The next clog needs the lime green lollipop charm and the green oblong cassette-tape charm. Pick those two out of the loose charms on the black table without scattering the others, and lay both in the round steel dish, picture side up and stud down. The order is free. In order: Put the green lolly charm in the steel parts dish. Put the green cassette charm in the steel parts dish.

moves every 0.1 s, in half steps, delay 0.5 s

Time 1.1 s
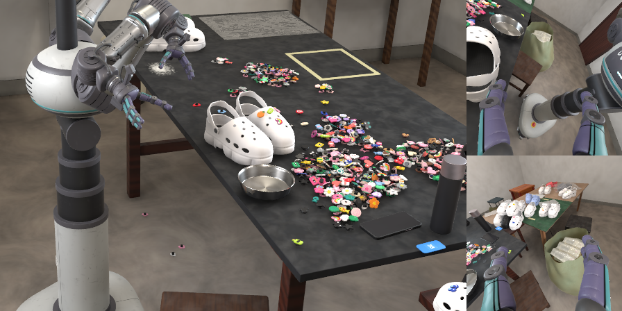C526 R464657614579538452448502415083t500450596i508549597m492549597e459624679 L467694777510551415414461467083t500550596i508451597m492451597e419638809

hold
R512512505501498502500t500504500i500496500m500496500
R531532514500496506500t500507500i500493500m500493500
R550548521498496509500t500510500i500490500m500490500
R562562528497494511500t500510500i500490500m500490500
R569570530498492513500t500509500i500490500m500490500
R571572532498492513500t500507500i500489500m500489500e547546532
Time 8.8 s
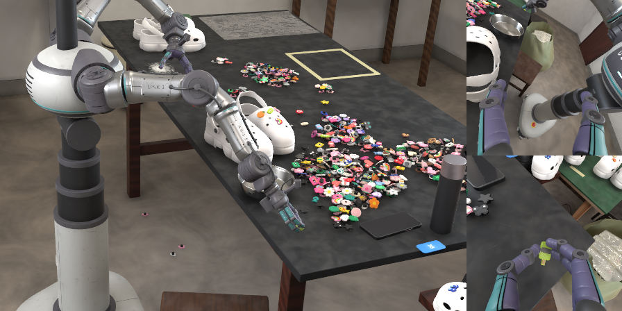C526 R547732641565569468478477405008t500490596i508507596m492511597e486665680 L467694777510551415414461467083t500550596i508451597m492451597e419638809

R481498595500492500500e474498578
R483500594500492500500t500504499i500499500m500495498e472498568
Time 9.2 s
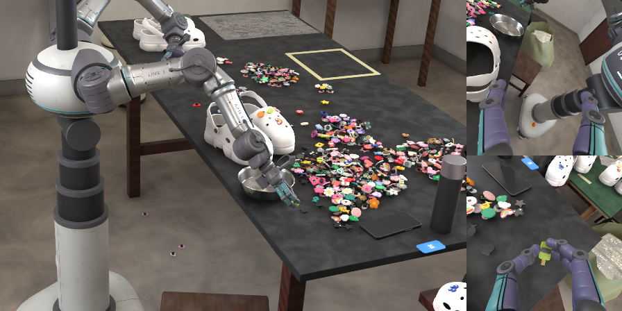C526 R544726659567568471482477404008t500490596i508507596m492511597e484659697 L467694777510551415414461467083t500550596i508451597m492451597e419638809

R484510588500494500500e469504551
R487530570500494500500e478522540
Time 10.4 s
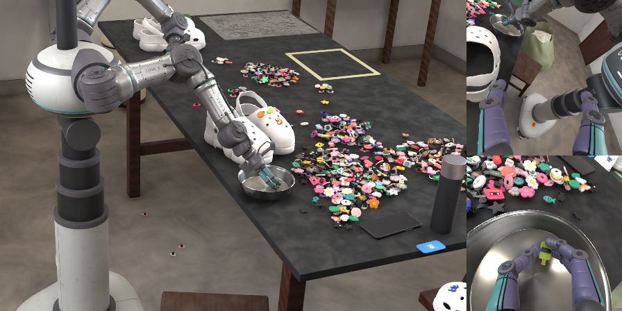C526 R538739697570568479493477403007t500490596i508507596m492511597e473670723 L467694777510551415414461467083t500550596i508451597m492451597e419638809

Rt500501500i500501500m500499500
Rt500499500m500501500
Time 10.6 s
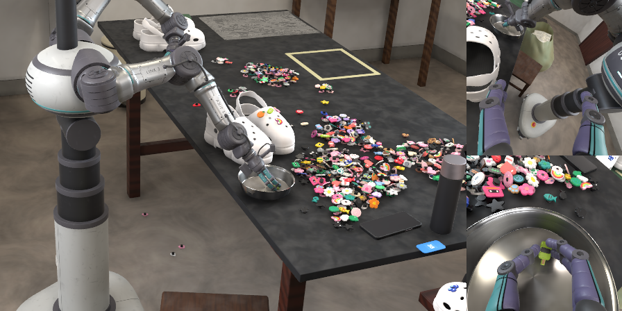C526 R538740697570568479493477403008t500490596i508507596m492511597e473670723 L467694777510551415414461467083t500550596i508451597m492451597e419638809

Ri500502500
Rt500498500i500502500m500501500
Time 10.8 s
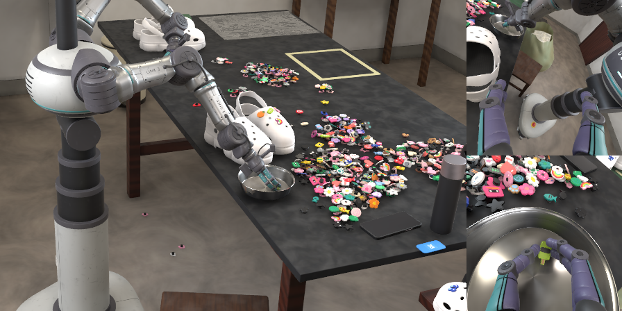C526 R538740697570568479493477403007t500490596i508507596m492511597e473670723 L467694777510551415414461467083t500550596i508451597m492451597e419638809

Rt500498500i500502500m500501500
Rt500496500i500504500m500503500
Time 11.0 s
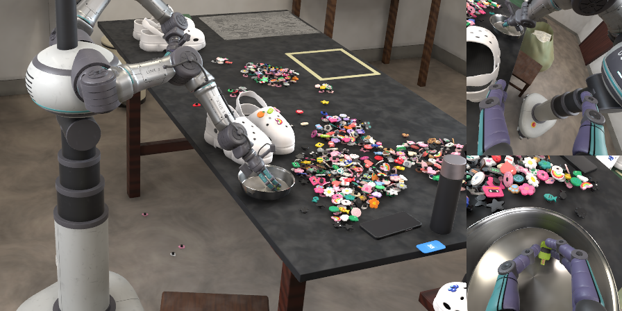C526 R538740697570568479493477403008t500490596i508507596m492511597e473670723 L467694777510551415414461467083t500550596i508451597m492451597e419638809

Rt500494500i500507501m500505500
Rm500504500
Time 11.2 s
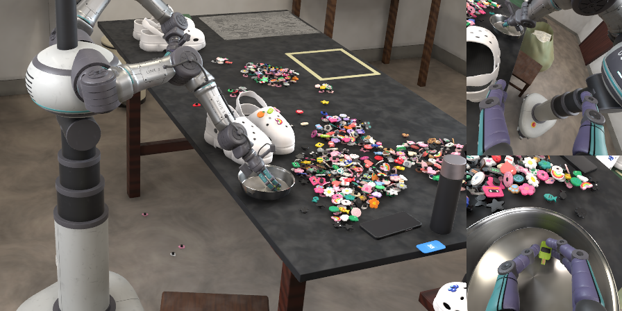C526 R538740697570568479493477403010t500489597i508508596m492512597e473670723 L467694777510551415414461467083t500550596i508451597m492451597e419638809

Rt500496500
hold
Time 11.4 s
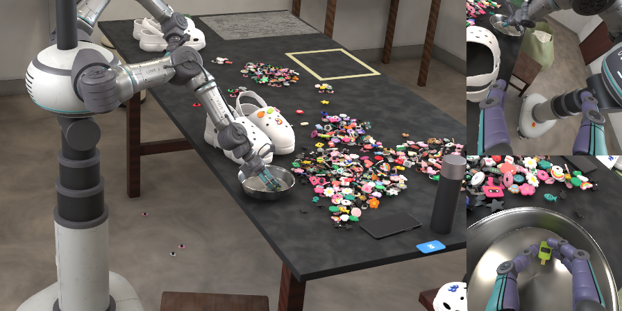C526 R538740697570568479493477403011t500488597i508509596m492512597e473670723 L467694777510551415414461467083t500550596i508451597m492451597e419638809

Rt500497500
R500498500i500501500
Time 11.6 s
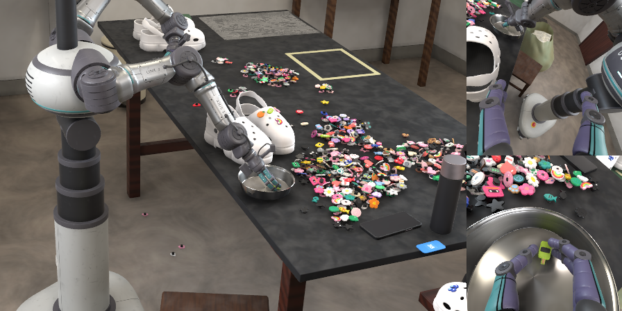C526 R538740697570568479493477403014t500487596i508511596m492514597e473670723 L467694777510551415414461467083t500550596i508451597m492451597e419638809

R500486500
R500470500t500499500
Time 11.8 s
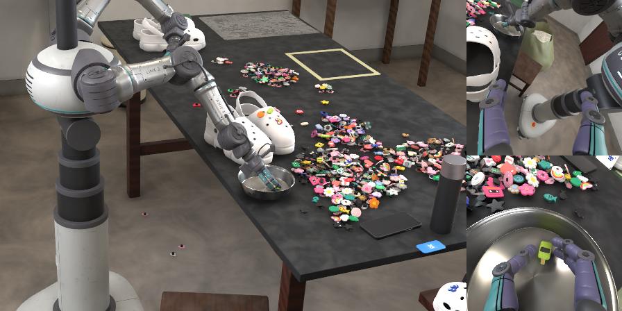C526 R538740697570568479493477403021t500484596i508516597m492517597e473670723 L467694777510551415414461467083t500550596i508451597m492451597e419638809

R499452502502496499500t500501500
R499438511502492499500
R500440537504484501500
R502452564506476500500
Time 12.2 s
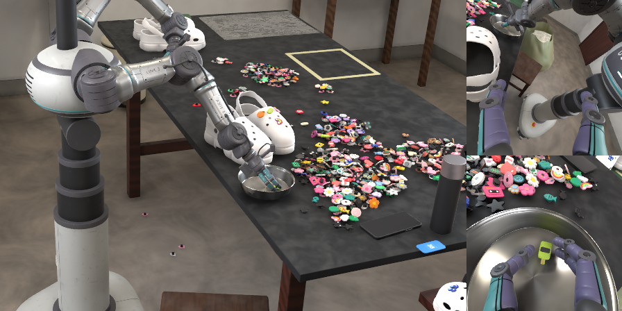C526 R538739697570568479493477403023t500482596i508516597m492517597e473669723 L467694777510551415414461467083t500550596i508451597m492451597e419638809

R503474582506470498500
R502494589506470498500
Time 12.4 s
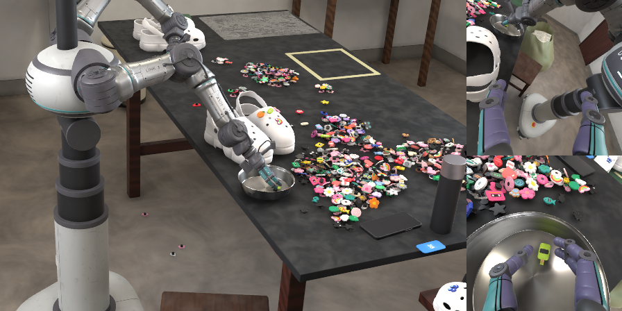C526 R538735697570568479494477403024t500481596i508516597m492517597e473664722 L467694777510551415414461467083t500550596i508451597m492451597e419638809

R501506583506474500500m500499499
R501510575504476501500
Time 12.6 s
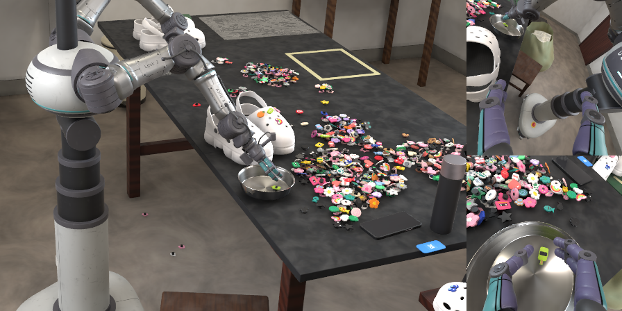C526 R538730698571568481496477403023t500482596i508516597m492517597e472661722 L467694777510551415414461467083t500550596i508451597m492451597e419638809

R501508562504480501500
R501506548504486499500
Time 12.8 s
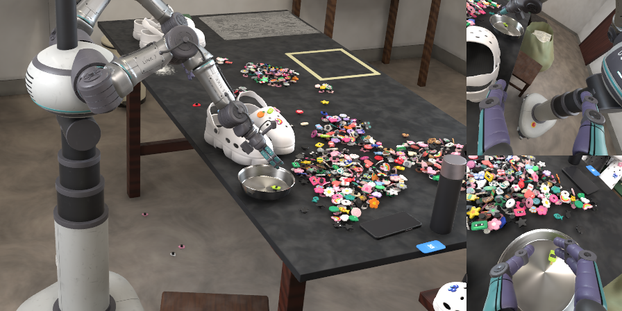C526 R538724707572569492508480402023t500483596i508516597m492517597e470654721 L467694777510551415414461467083t500550596i508451597m492451597e419638809

R501504525502492499500
hold
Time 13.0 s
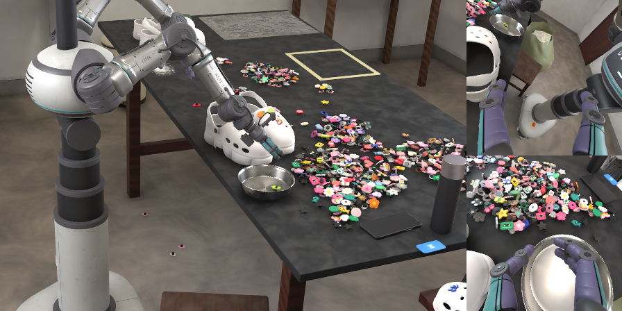C526 R538724717573568501518482403023t500483596i508516597m492517597e469654722 L467694777510551415414461467083t500550596i508451597m492451597e419638809

hold
hold
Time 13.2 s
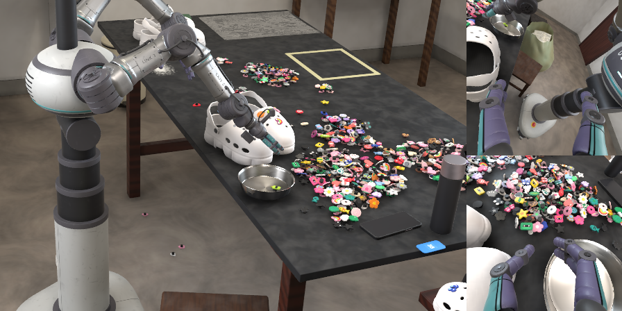C526 R538725725572568508527484405022t500483596i508516597m492516597e469655723 L467694777510551415414461467083t500550596i508451597m492451597e419638809

hold
hold
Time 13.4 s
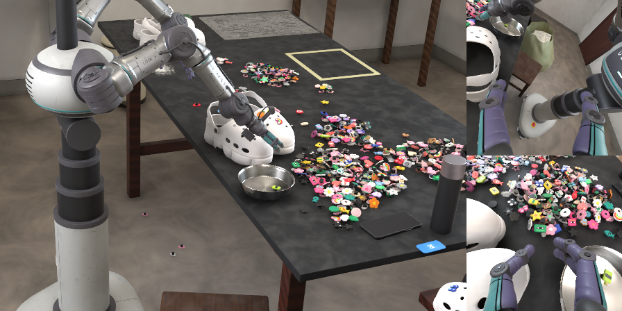C526 R539726729572568512531485406022t500483596i508516597m492516596e469656723 L467694777510551415414461467083t500550596i508451597m492451597e419638809

hold
R526506505500498500500t500497500i500504500m500504500
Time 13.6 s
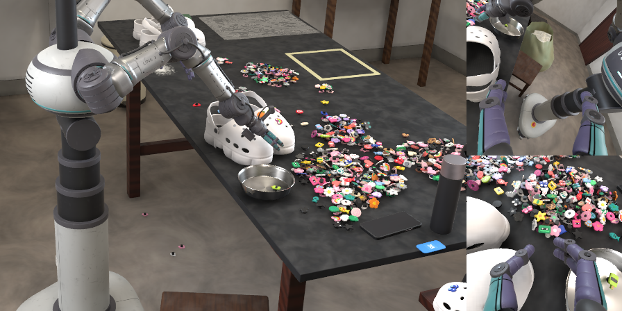C526 R539726730572568513531485406022t500483596i508516597m492516596e469656723 L467694777510551415414461467083t500550596i508451597m492451597e419638809

R551516510500496500500t500493500i500507500m500508500
R562522512500494500500t500490500i500510500m500510500
R559524508500494500500i500508500m500509500
R541526505t500495500
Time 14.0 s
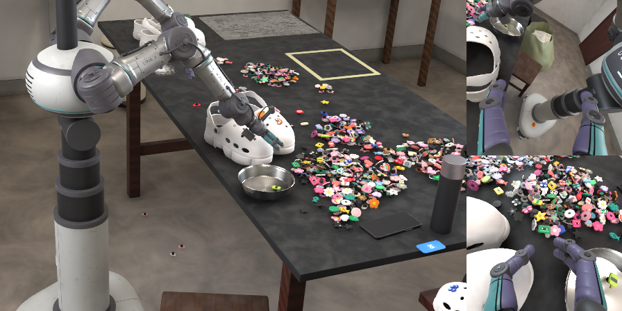C526 R539726730572568513531485406022t500483596i508516597m492516596e469656723 L467694777510551415414461467083t500550596i508451597m492451597e419638809

R521526502499498498500i500503500
R509516502
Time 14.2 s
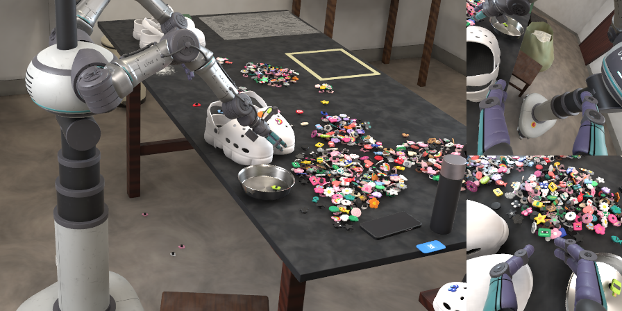C526 R544728731572568514533485407028t500480596i508519597m492519597e473660720 L467694777510551415414461467083t500550596i508451597m492451597e419638809

Rt500499500
hold
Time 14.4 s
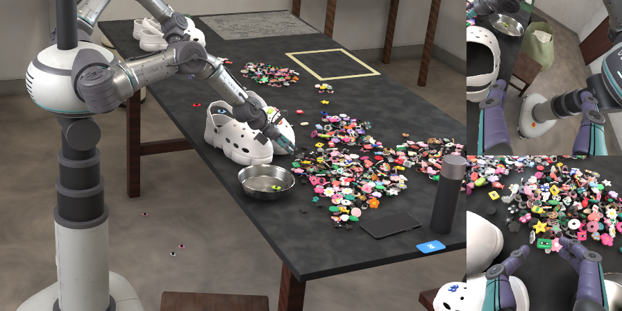C526 R551730732571569516535485407039t500474596i508525597m492525597e478666715 L467694777510551415414461467083t500550596i508451597m492451597e419638809

R500500500
hold
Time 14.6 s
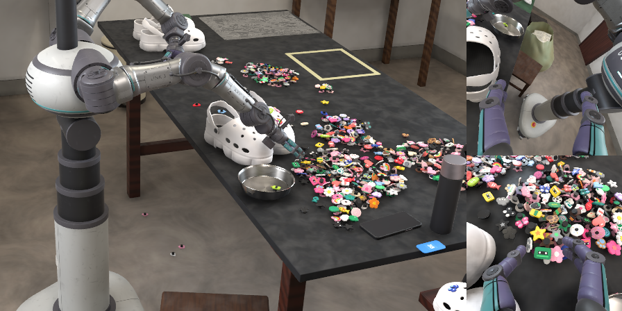C526 R553733732571568516535485408043t500472596i508527597m492527597e480671713 L467694777510551415414461467083t500550596i508451597m492451597e419638809

hold
hold
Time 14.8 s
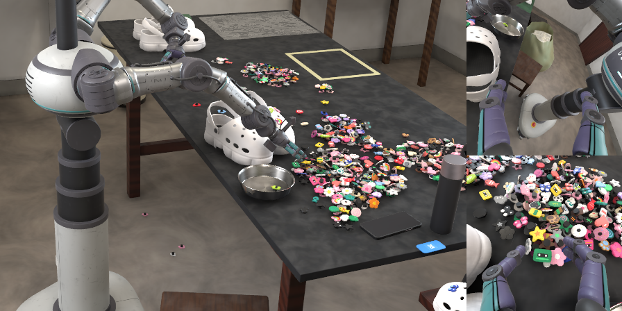C526 R554734732571568516536484408044t500472596i508528597m492528597e480672713 L467694777510551415414461467083t500550596i508451597m492451597e419638809

R498506499500494500500t500503500i500497500m500496500
R496512499500488500500t500505500i500495500m500495500
R496516499500486500500m500495500
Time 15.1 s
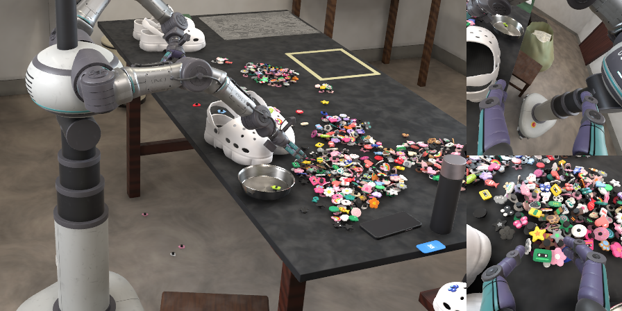C526 R554734732571568516536484408045t500472596i508528597m492528596e480672713 L467694777510551415414461467083t500550596i508451597m492451597e419638809

R498516499500486500500i500498500m500498500
R499514498500490500500t500506499i500495499m500495500
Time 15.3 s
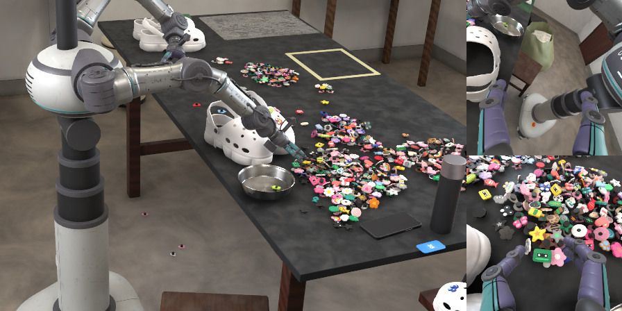C526 R554734732572568516536484408045t500472596i508528597m492528596e480672713 L467694777510551415414461467083t500550596i508451597m492451597e419638809

R499514498500494500500t500501500i500499500m500499500
R498514501500496500500t500505499i500495499m500496499
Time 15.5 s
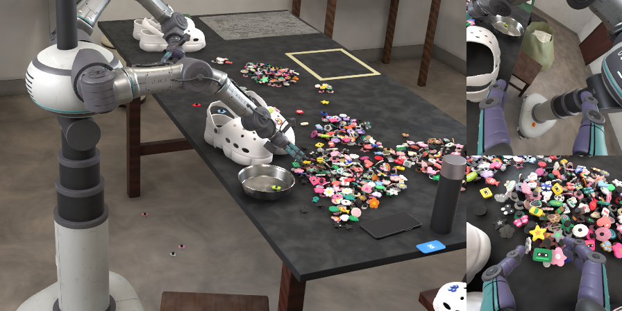C526 R553735732571568518538484409042t500473596i508526597m492526597e480672712 L467694777510551415414461467083t500550596i508451597m492451597e419638809

R498512501t500499500i500501500m500501500
R500508500i500501500
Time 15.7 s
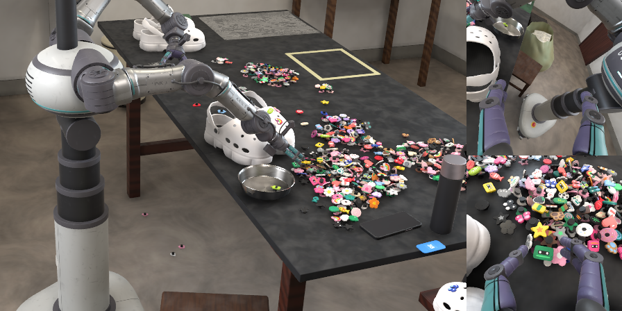C526 R553737732570568523544484412036t500476596i508523597m492523597e482673709 L467694777510551415414461467083t500550596i508451597m492451597e419638809

hold
hold
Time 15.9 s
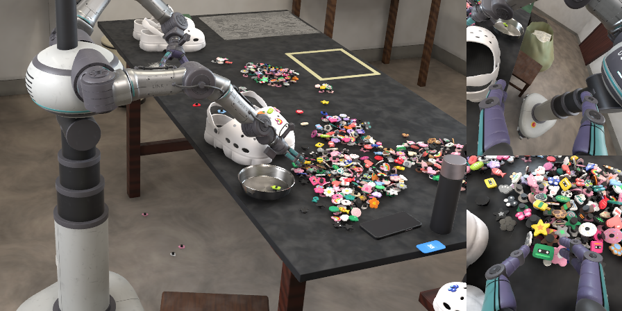C526 R553739732569568524546484413031t500479596i508521597m492521597e482675708 L467694777510551415414461467083t500550596i508451597m492451597e419638809

hold
hold
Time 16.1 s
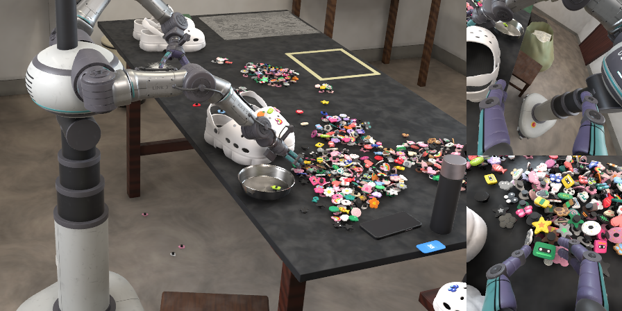C526 R553740732569568525547484413029t500480596i508520596m492520596e482675708 L467694777510551415414461467083t500550596i508451597m492451597e419638809

hold
hold
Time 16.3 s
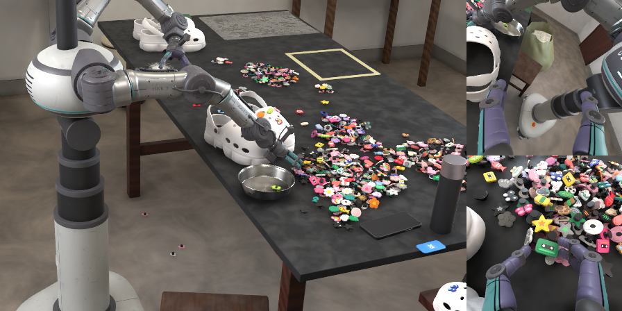C526 R553741732569568525547484413032t500478596i508521597m492522596e482677707 L467694777510551415414461467083t500550596i508451597m492451597e419638809

hold
R501498498502502501500t500501500i500499500m500499500
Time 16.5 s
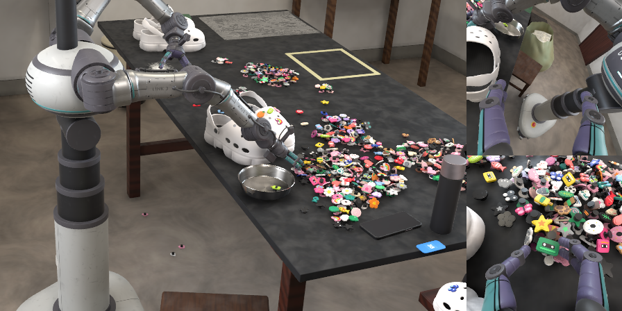C526 R553741732569568525547484413033t500478596i508522597m492522597e482677707 L467694777510551415414461467083t500550596i508451597m492451597e419638809

R503498495505504503500t500506499i500496499m500496499
R505498496t500501500i500499500m500499500
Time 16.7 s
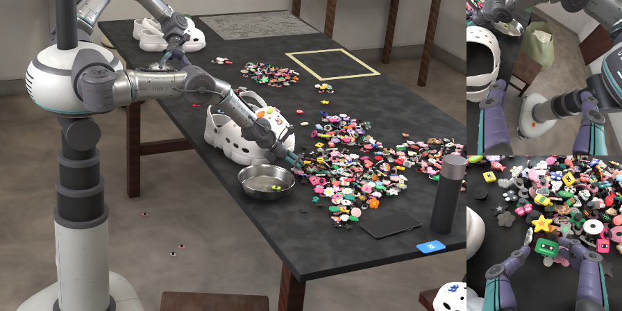C526 R553741732569568525547484413033t500478596i508522597m492522597e482677707 L467694777510551415414461467083t500550596i508451597m492451597e419638809

Rt500504500i500496500m500496500
R502500499t500498501i500500501m500500501
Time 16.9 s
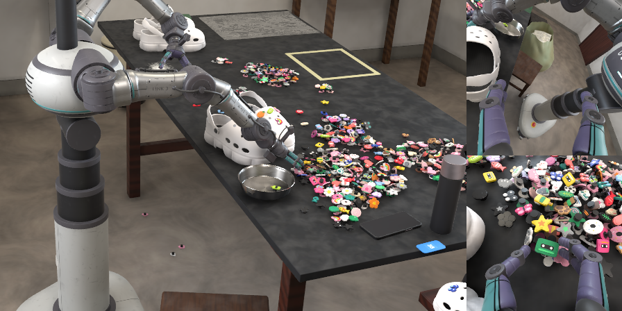C526 R553741732569568525547484413033t500478596i508522597m492522597e482677707 L467694777510551415414461467083t500550596i508451597m492451597e419638809

hold
hold
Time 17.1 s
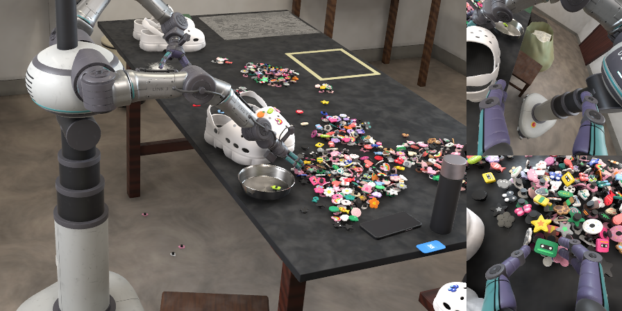C526 R553741731569568525546486412030t500479596i508521596m492521596e483677706 L467694777510551415414461467083t500550596i508451597m492451597e419638809

hold
hold
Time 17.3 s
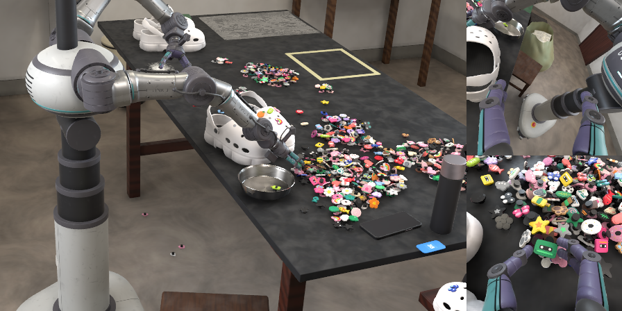C526 R554741731568568525546487412027t500481595i508520596m492520596e483677706 L467694777510551415414461467083t500550596i508451597m492451597e419638809

Rt500504500i500496500m500496500
Rt500504499i500497499m500497499
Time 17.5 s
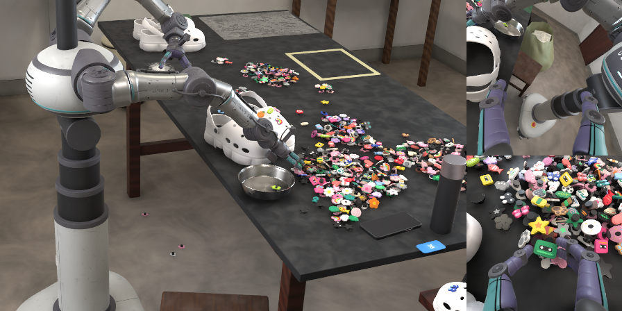C526 R554741731568568525546487412028t500480596i508519597m492520597e483677706 L467694777510551415414461467083t500550596i508451597m492451597e419638809

Rt500507499i500495499m500495499
Rt500502500i500498500m500497500
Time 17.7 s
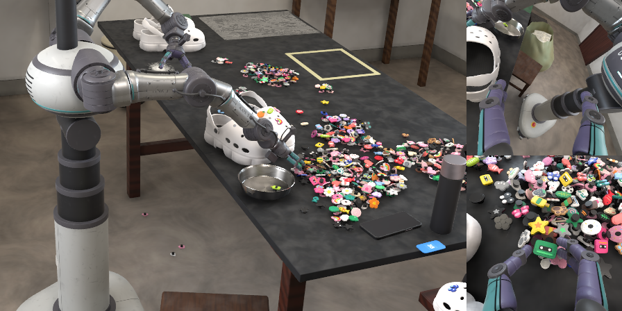C526 R554741731568568525546487412029t500479596i508520597m492520597e483677706 L467694777510551415414461467083t500550596i508451597m492451597e419638809

Rt500503499i500498499m500497499
Rt500505498i500497499m500494498
R500498500
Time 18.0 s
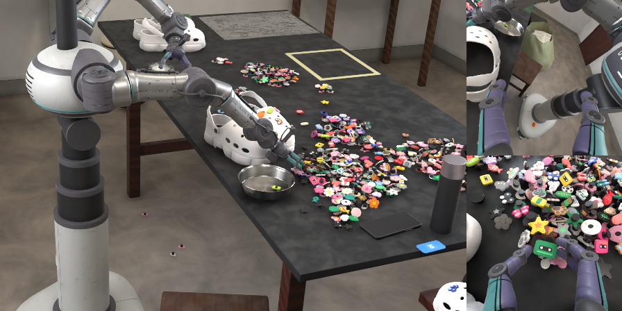C526 R554741731568568525546487412025t500482596i508517597m492518597e483677706 L467694777510551415414461467083t500550596i508451597m492451597e419638809

R500494500t500505499i500497500m500494499
R500486500m500493499
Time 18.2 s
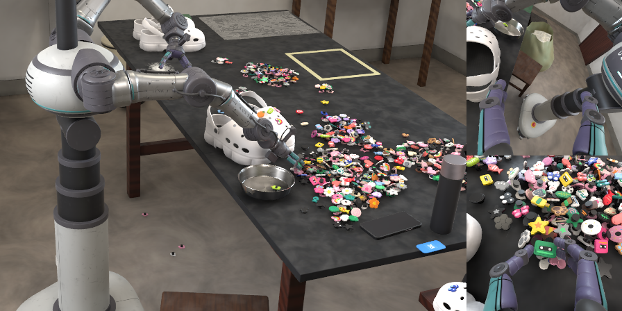C526 R554741731568568525546487412022t500483596i508515596m492518597e483677706 L467694777510551415414461467083t500550596i508451597m492451597e419638809

R500480500
R500472500
